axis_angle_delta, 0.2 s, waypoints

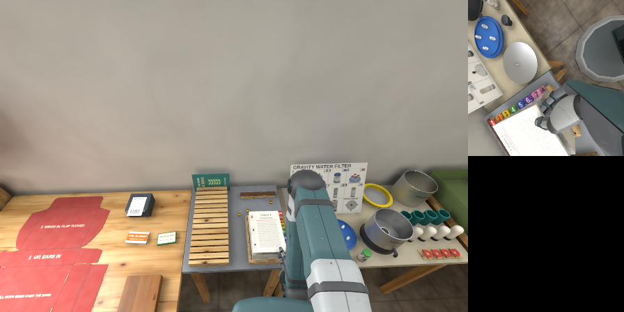R 393 34 114, 93 29 -21, -14 -26 -96, 10, tips 15 33 125, 21 59 125, 4 58 126. Base. Camera 21 185 1028, 71 11 -70, 15 -99 0

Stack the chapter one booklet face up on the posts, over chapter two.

position: -1.9 -0.4 0.1; rotation: -0.17 0.99 -0.01 2.0; gripper: 1.4; thumb: 0.0 -0.2 0.0; index: 0.1 0.1 -0.1; middle: 0.0 0.3 0.0
base: 0.0 0.0 0.0
